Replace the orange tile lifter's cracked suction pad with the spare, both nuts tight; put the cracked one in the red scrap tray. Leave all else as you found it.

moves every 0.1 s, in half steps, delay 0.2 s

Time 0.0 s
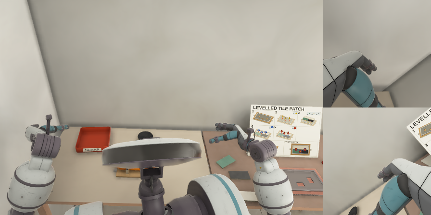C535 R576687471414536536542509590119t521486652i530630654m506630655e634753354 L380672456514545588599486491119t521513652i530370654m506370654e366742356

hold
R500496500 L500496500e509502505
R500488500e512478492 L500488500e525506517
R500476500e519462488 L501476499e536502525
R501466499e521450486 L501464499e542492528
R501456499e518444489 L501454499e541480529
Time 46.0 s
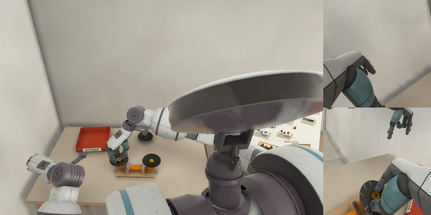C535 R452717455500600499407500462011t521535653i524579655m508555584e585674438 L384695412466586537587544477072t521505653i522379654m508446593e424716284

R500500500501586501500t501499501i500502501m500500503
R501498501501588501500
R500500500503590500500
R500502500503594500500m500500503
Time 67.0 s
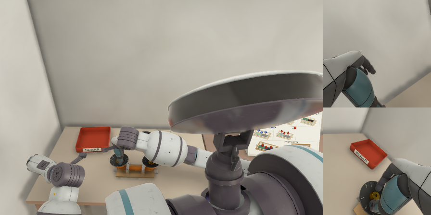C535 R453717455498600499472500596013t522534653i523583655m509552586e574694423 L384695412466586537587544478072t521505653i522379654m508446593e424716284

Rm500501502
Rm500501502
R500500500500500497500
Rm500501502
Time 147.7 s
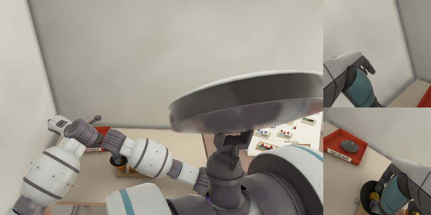C535 R453717455500600500510500599015t521533653i524582655m509555579e558704408 L397673447473586543584542466072t521505653i521379654m509445593e390683317

R508464500500490500500t500501500m500499506
R517474499500482500500t500502500i499501500m500498509e529492521
R524482500500472500500m500499510e548494522
R530484500500466500500m500500503e560496520
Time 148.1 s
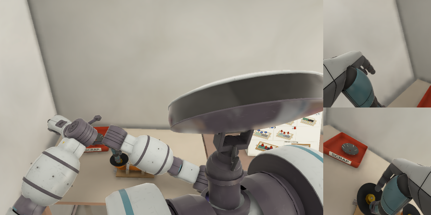C535 R455711455500600500503500600015t521532653i523582655m509554584e560703411 L397673447474586543584542466072t521505653i521379654m509445593e390683317

R534486499499462501500t500501500m500500503e566498517
R534492499497462500500m500500503e575490528
R534494499497460500500e576486529
R534492501499460501500m500501503e575486522
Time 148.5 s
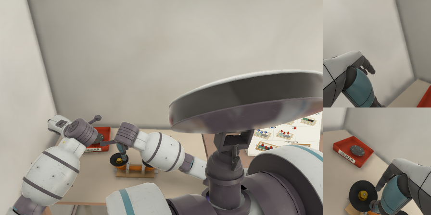C535 R461708454501600500477500597014t521533653i523583655m509553590e573701415 L397673447474587543584542466072t521505653i521379654m509445593e390683317

R535496500499460501500
R535498500497462500500
R535500497497462500500
R534500499499462501500
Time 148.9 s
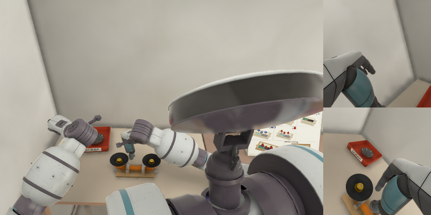C535 R468707454501600500451500587015t521533653i523583655m509554593e588699419 L397673447474586543584542466072t521505653i521379654m509445593e390683317

R534500499499460501500
R534500499497460500500
R534502499497460500500
R533504500497462500500
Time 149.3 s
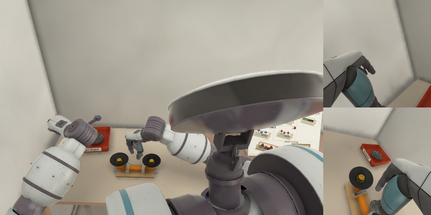C535 R475707454501600501428500570015t521533653i523583655m509554593e601696421 L397673447474586543584542466072t521505653i521379654m509445593e390683317

R534506501499462501500e558476507
R535506500499460501500
R535506500497460500500
R534508499497462500500
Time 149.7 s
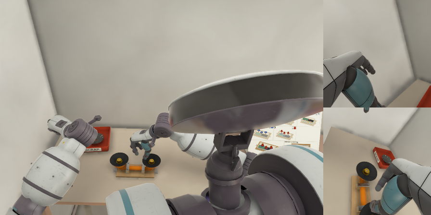C535 R482708454500600501412500547015t521533653i523583655m509554593e613692422 L397673447474586543584542466072t521505653i521379654m509445593e390682317

R533510500497462500500
R531514499497464500500
R527514500497470500500
R521516501497474500500
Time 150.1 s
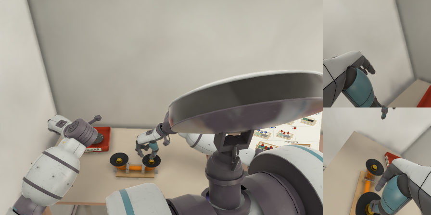C535 R489710454500600500402500521015t521533653i523583655m509554593e621688423 L397673447474586543584542466072t521505653i521379654m509445593e390683317

R517518499500482500500
R511518500500488500500
R506514500
hold
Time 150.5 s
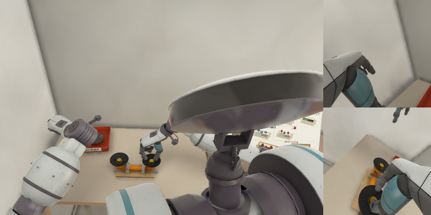C535 R493713453500600500400500507015t521533653i523583655m509554593e625687422 L397673447474586543584542466072t521505653i521379654m509445593e390683317

hold
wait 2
R500502503
R503506506
R503508508
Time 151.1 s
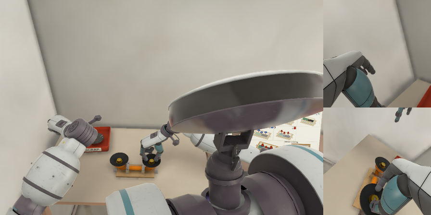C535 R493714454500600500400500507015t521533653i523583655m509554593e625687422 L397673447473586543584542466072t521505653i521379654m509445593e390683317

R503510506
R501510501
R500510500
R500510500
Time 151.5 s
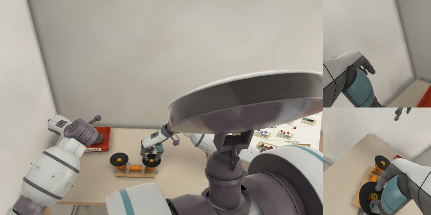C535 R494716455500600500400500507015t521533653i523583655m509554593e625687421 L397673447473586543584542466072t521505653i521379654m509445593e390683317

R499510499
R500512500
R500500500
hold
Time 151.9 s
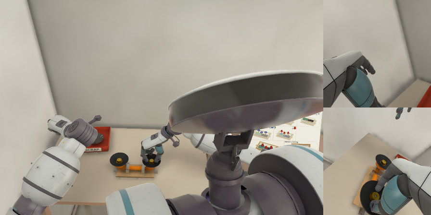C535 R493717455500600500400500507014t521534653i523582655m509554593e625688421 L397673447473586543584542466072t521505653i521379654m509445593e390682317

hold
hold
Ri500501500
hold
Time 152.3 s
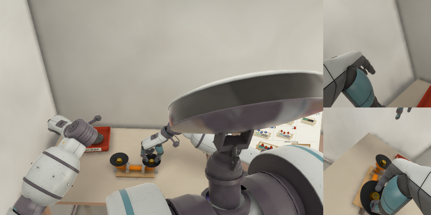C535 R494717455500600500400500507014t521534653i523582655m509554593e625688421 L397673447473586543584542466072t521505653i521379654m509445593e390683317

Rt500502500i500498500
R499502501500504500500t500504500i500496500
R497502503500510500500i500496500
R499502501500522500500t500501500i500495500
R500502500500536500500t500499500i500495500
R499502499501552499500i500495500
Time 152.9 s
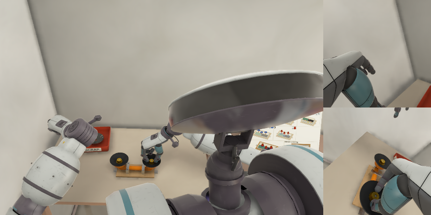C535 R493717455500600500401500514010t521536653i523578655m509554593e625689420 L397673447473586543584542466072t521505653i521379654m509445593e390683317

R500502500503560500500t500502500i500499500
R500502500503558500500t501508498i501495498m500500498
R501502501501552499500t502514497i502491497m500499496
R500500500501548499500t503516496i502488496
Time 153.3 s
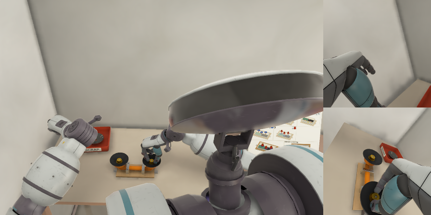C535 R493717455500600500414500551009t520535653i524575655m509554592e624694416 L397673447474586543584542466072t521505653i521379654m509445593e390683317

R500500500501546499500m500500496
R500500500503546500500i502488496m500500496
R499500501503548500500m500500496
R499500501501548499500m500500496
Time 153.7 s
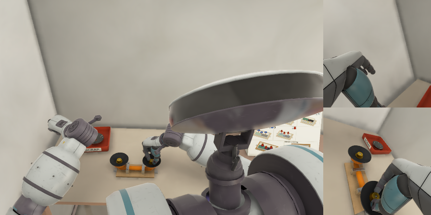C535 R494717455500600499435500576007t520537653i524574654m509554587e619700412 L397673447473586543584542466072t521505653i521379654m509445593e390683317

R497500500501546499500
R497500500503544497500m500500496e456518492
R499500501503536497500
R500498500501520499500t508515497m500501497
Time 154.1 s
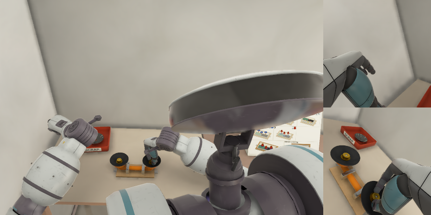C535 R494718455499600500463500593007t517537653i525574654m509554583e610706408 L397673447473586543584542466072t521505653i521379654m509445593e390682317

R500500500
Rt509515496i500489496m500501498
hold
Rt504509498i500493498
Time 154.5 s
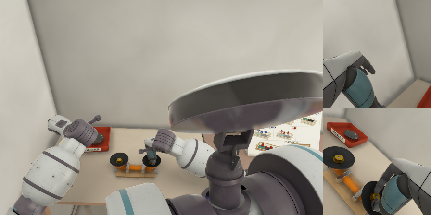C535 R493718455500600500471500596007t519537653i524574654m509555579e608707408 L397673447473586543584542466072t521505653i521379654m509445593e390682317

Rt500501500i501498500m500500501
Rt499500500i501500500
Rt499499500i501500500
Ri501501500
Rt500499500i500501500
R500500500t500496500i500504500
Rt501492500i498509500m500499505
Rt503488500i498512500m500500507
R500500500t504484500i497515500m500500507
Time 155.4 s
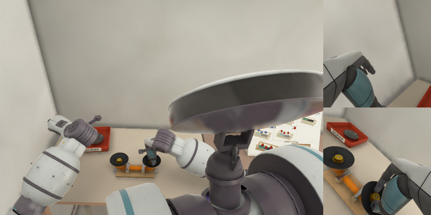C535 R494717455500600500471500596013t518533653i525578655m509555580e608706408 L397673447473586543584542466072t521505653i521379654m509445593e390682317

Rt504480499i497520500m500500507
Rt503478499i497523500m500500506
Rt502479500i497523500m500499504
Rt501480501i497523500m500500502
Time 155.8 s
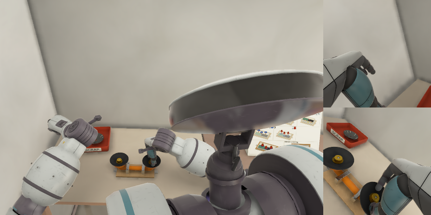C535 R494717455500600500471500596025t522525652i523586653m509554590e607706408 L397673447473586543584542466072t521505653i521379654m509445593e390682317

Ri496523500
Rt500482501i497523500
R500504500t499489502i499512502
R500486500t499493502i500506502
